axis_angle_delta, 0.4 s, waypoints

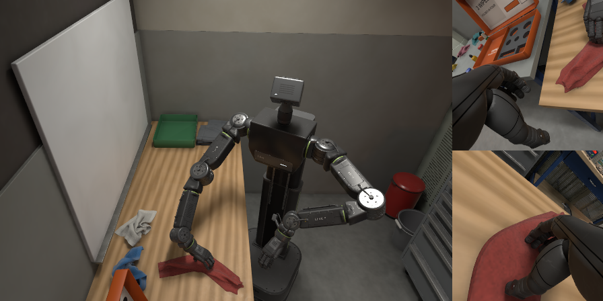R 551 -118 15, 0 0 -100, -27 96 0, 60, tips 13 3 104, 17 75 105, 4 76 105, -10 76 102, -23 74 92. L 488 159 172, 0 -2 -100, -95 32 -1, 59, tips 12 -3 104, 18 -76 105, 3 -75 105, -11 -76 102, -23 -74 92. Base. Camera 1221 365 1254, -70 -40 -59, -51 86 2

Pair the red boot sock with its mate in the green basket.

right position: 0.0 -0.1 -0.2; rotation: -0.94 0.33 -0.06 0.2; gripper: 4.8; thumb: 0.0 0.6 0.0; index: 0.0 -0.7 0.0; middle: 0.0 -0.5 0.0; ring: 0.0 -0.6 0.0; little: 0.0 -0.4 0.0
left position: 0.1 0.0 0.0; gripper: 6.0; index: 0.0 0.0 0.0; middle: 0.0 -0.1 0.0; ring: 0.0 -0.1 0.0; little: -0.1 -0.3 -0.1
base: 0.0 0.0 0.0
